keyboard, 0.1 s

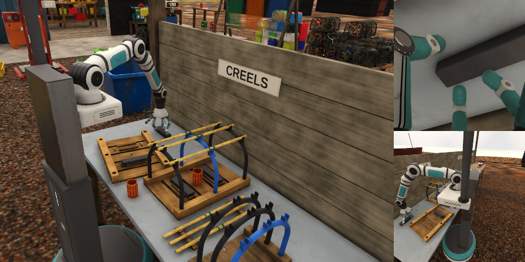R -214 895 1805, 0 100 -1, 70 0 71, 57, tips 0 -37 147, 111 -36 131, 21 30 146, -21 30 147, -110 -35 132. Base. Camera 967, 2 45 89, 100 -3 0

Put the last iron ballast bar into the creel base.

> d4 f3 w13 e3 index 1 0 -1
